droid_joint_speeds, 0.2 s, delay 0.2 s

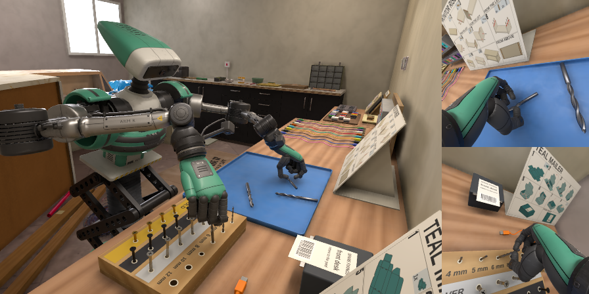R joints 123 62 -99 99 66 -80 69, 621 -330 102, -1 4 -100, 86 -52 -2, 0, tips 18 36 106, 20 52 108, 6 44 67, -10 41 59, -21 41 54. L joints 97 34 -81 89 46 -92 91, 659 158 14, 3 -5 -100, -79 -61 0, 9, tips 18 -30 106, 18 -64 108, 6 -43 74, -10 -40 66, -21 -39 60. Torso joints 136. Base. Camera 862 -737 426, -46 83 -32, 87 49 4

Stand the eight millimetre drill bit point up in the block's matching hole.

[-0.01, -0.05, -0.03, 0.06, -0.12, -0.08, 0.06, 1.00, 0.000, 0.000, 0.000, 0.000, 0.000, 0.000, 0.000, 0.000, 0.000, 0.000, 0.000, 0.000, 0.000, 0.000, 0.000, -0.04, -0.02, -0.01, -0.04, -0.03, 0.04, 0.01, 0.91, 0.000, 0.006, 0.001, 0.000, 0.000, 0.000, 0.000, 0.000, 0.000, 0.000, 0.000, 0.000, -0.005, 0.000, -0.001, 0.000, 0.000, 0.000, 0.00]
